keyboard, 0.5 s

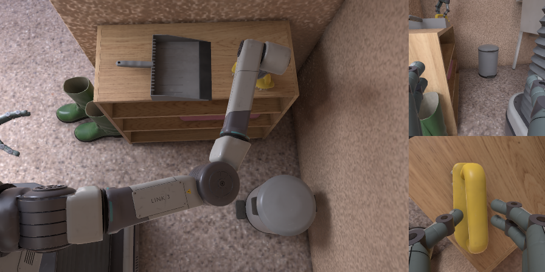R 192 973 518, -6 93 36, 46 -29 83, 35, tips 0 -26 145, 12 26 147, -12 26 147. L -640 1087 316, 99 7 -10, -11 8 -99, 126, tips 0 75 145, 12 -74 147, -12 -74 147. Camera 1676, 2 96 27, 100 -2 0

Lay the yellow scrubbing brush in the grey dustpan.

R> x13 thumb 0 7 0 index 0 -8 0 middle 0 -8 0
